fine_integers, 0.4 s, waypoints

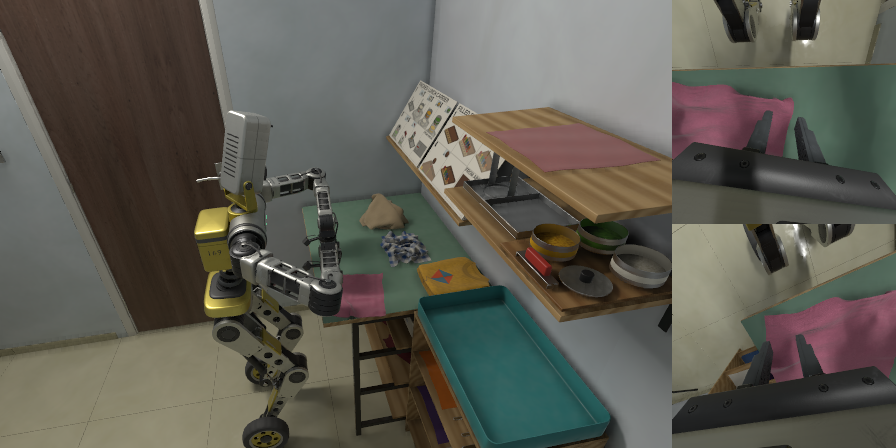R 313 -147 844, 0 0 -100, 18 98 0, 33. L 333 38 843, 0 0 -100, 26 97 0, 32. Base. Camera 199 -1208 1826, 12 84 -53, 99 -17 -5
31327,-14743,84363,2771,31284,-20,3338,33320,3778,84325,4065,31142,-32,3221,0,0,0

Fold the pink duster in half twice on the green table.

31160,-15383,81342,-1856,31360,-18,838,35032,2609,81412,6418,30758,-27,821,15,0,0
